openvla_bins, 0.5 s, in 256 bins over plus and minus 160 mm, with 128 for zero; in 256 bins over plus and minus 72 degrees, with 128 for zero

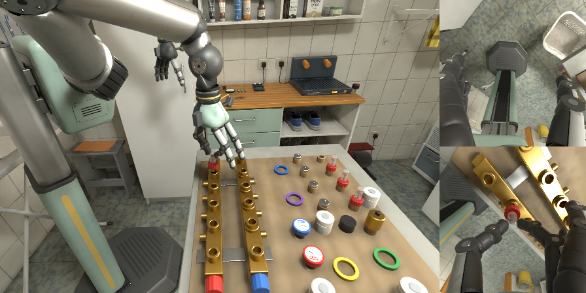R -20 13 617, 4 85 52, 83 26 -49, 10, tips 0 -15 144, 23 80 145, 0 13 146, -23 80 145. L -208 -288 960, 4 85 52, 71 34 -61, 126, tips 0 76 145, 23 -74 147, 0 -74 147, -23 -74 147. Base. Camera 482, -4 -85 -52

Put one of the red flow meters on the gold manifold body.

128 135 133 128 128 128 0 128 128 128 128 128 128 128 128 128 128 128 128 128 128 128 128 128 128 255 128 128 128 128 128 128 128 128 128 128 128 128 128 128 128
